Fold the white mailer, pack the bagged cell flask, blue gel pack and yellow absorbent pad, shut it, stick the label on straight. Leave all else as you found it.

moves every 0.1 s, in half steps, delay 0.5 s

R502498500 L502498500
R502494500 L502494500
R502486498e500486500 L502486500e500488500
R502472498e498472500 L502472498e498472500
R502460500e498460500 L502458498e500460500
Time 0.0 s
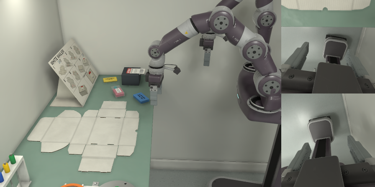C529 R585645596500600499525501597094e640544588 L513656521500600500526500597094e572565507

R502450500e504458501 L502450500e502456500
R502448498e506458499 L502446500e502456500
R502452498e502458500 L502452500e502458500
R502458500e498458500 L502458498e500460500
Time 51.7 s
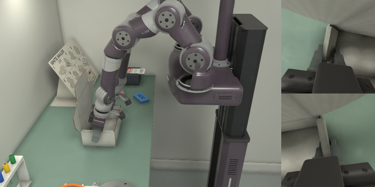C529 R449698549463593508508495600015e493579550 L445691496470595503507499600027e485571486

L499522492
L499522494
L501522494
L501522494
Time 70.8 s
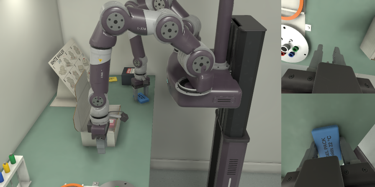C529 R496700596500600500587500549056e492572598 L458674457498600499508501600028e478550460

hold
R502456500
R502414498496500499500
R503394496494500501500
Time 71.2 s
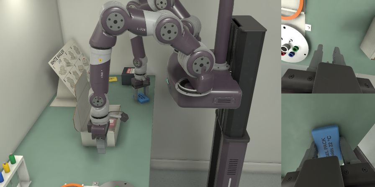C529 R496700595500600500587500549056e494572597 L458674457498600499508501600028e478550460

R501396492494498501500
R487418467496490501500
R470448438496482499500
R457476418494474499500
R454494409494470501500
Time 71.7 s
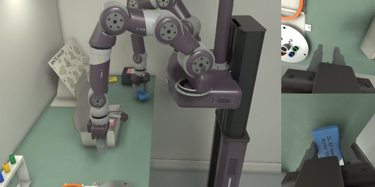C529 R496691595500600499587501549056e496563596 L458674457498600499508501600028e478550460

R454502407495470503500e584526394
R455502405495470503500
R452504395500464502500
R445502390502462502500
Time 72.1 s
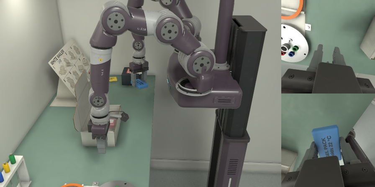C529 R492674589499600496584503555056e496546590 L458674457498600499508501600028e478550460

R445500400499468504500
R446502408499470504500
R448500408500470502500e486508425
R450500409502470502500e591550452
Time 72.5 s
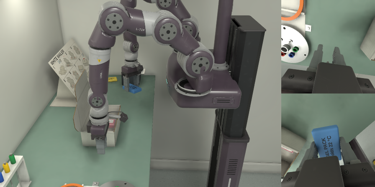C529 R483674572499600491572507569056e490546576 L458675457498600499508501600028e478550460

R445498402504466503500
R446502394508464499500e570564443 Le506504499
R443506391511466498500e570578447
R435502390513466496500e569586448
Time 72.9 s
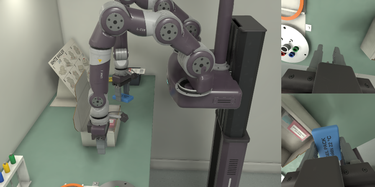C529 R472675550500600492552507585056e484547556 L458675457498600499508501600028e478550460

R438492399522470491500e563588449
R437490401528472488500e554596444
R450492419533478485500e553596450
R464490446e553586462
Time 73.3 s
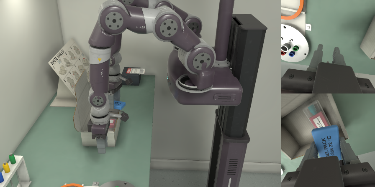C529 R463675533498600491533509594056e483549543 L458674457498600499508501600028e478550460

Re552582466
Re552582466
Re552584464
Re552584464
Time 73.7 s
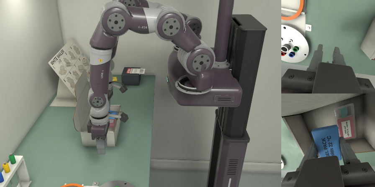C529 R454677516494599485511515598056e483554535 L458674457498600499508501600028e479550460

Re552584464
R502498502500500500500
hold
hold
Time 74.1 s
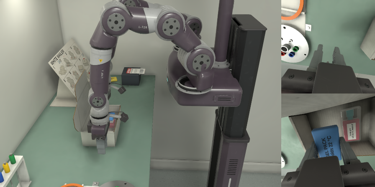C529 R453677514493599484510516598056e483555535 L458675457498600499508501600028e479550460

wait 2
R505494495493498505500
R505492497492498511500
R502494502494498511500
R504496503495498507500
R507494497492498509500
R503494496494498513500
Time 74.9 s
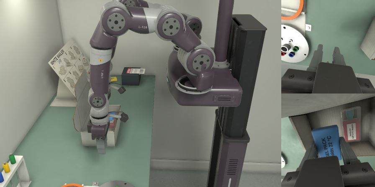C529 R453677514493599484510516598056e483555535 L458675457498600499508501600028e479550460

R500496498502500512500
R499496496513502510500
R499498494517502509500
R499498492517502509500
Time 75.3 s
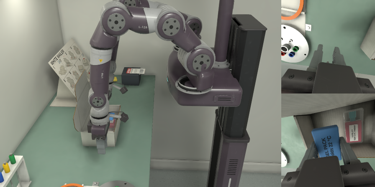C529 R453676514487597479507522597056e484553536 L458675457498600499508501600028e479550460

R501498494517502509500
R501498496517502507500
R498500498513502496500e506512487
R498500498509502485500
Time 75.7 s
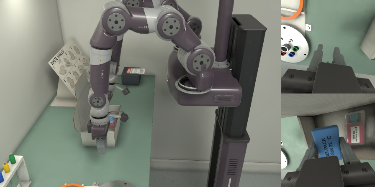C529 R452675513479596480505521598056e487553534 L458674457498600499508501600028e479550460

R498502500506500479500
R498504500504500478500
R498504500504500478500
R500500498506500479500
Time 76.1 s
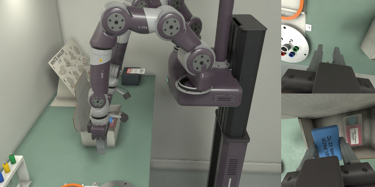C529 R452675511473596493506509599056e495556531 L458674457498600499508501600028e479550460

R500500498506500479500
R498500500503500480500
R498500500502500488500
hold
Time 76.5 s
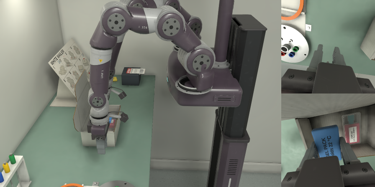C529 R451676510486599498507503600056e489557529 L458675457498600499508501600028e479550460

hold
hold
hold
hold
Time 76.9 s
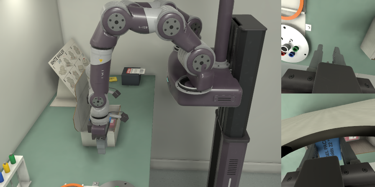C529 R450677509502600502507498600056e486562528 L458674457498600499508501600028e479550460

R501498506
R503498507
hold
hold
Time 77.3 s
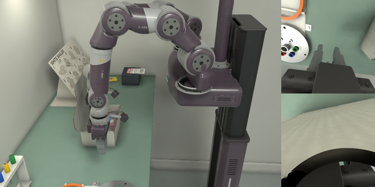C529 R450677509503600502507497600056e486563528 L458675457498600499508501600028e479550460

R500526498497500504500
R499556496495500507500
R498576498
R498580500
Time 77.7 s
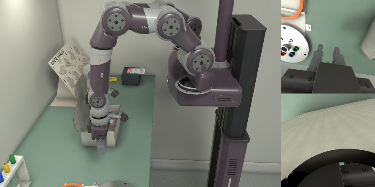C529 R450677510503600502507497600056e486563529 L458675457498600499508501600028e479550460

R502566500
R502544500
R502526502
R504516503500500502518
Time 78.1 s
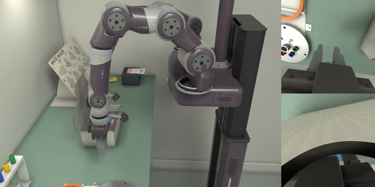C529 R450683509501600501507499600056e485567528 L458674457498600499508501600028e479550460

R502506502
R502502500
hold
hold
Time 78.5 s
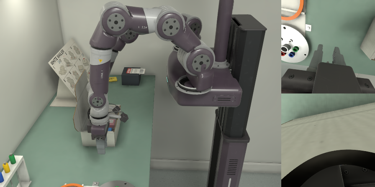C529 R449697509501600500507499600056e483580527 L458675457498600499508501600028e479550460

R502498502
hold
hold
hold
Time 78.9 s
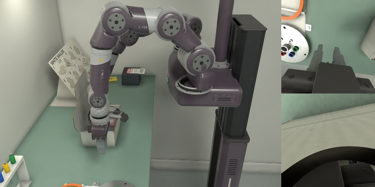C529 R449699509500600500507500600074e483582527 L458674457498600499508501600028e479550460

R504452503
R504406503
R503386505
R508392515
R510418548500498498500
R511452581500496498503
R513480604500494498500
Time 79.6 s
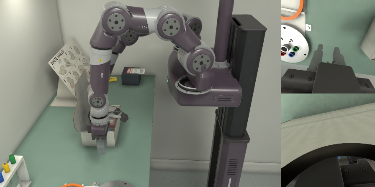C529 R450696509500600500507500600074e483578527 L458675457498600499508501600028e479550460

R516492612500494498500
R518498614500494498500
R518498614502494500500e487482569 Le502500500
R518500614502494500500
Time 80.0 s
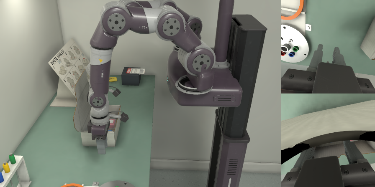C529 R450676511499600500507500600074e486559531 L458675457498600499508501600028e479550460

R516500614502494500503
R516500614502494500500
R516498614502494500500
R516498614502494498500
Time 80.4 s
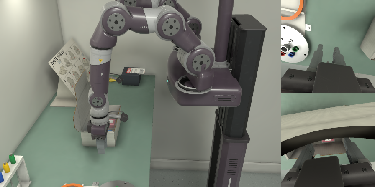C529 R452672535500600499502501600077e485552545 L458675457498600499508501600028e479550460

R514498614502494500500
R508500613502494502500
R500502613501494504503
R494502612501494506500
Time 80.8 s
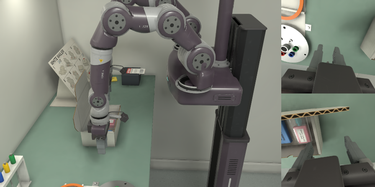C529 R455672559499600499498501600080e483550561 L458675457498600499508501600028e479550460

R490502612501494508500
R486502613500494510500
R488502613500494510500
R488502612501494508500
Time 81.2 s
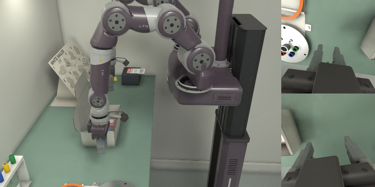C529 R456672583499600499493501600080e485550578 L458674457498600499508501600028e479550460

R488502612501494508503
R486504611501494508500
R488508612500494510500
R489520608500496510500
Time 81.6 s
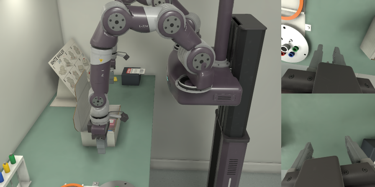C529 R454673606493600498489501599083e488553594 L458674457498600499508501600028e479550460

R489530606501496508500
R489538604501496506500
R490540596501496506500
R496526560503498507500
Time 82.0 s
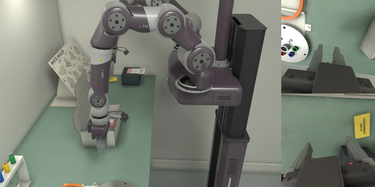C529 R450674630487599497484501599086e492560607 L458674457498600499508501600028e479550460

R500508522
hold
R503496496
R502498498500500500500
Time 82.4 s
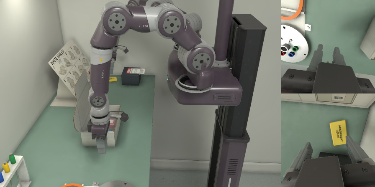C529 R447680652482598495481501598086e495577619 L458674457498600499508501600028e479550460

hold
R501516496500500500497
R495548491500502500500
R496566489500504500497
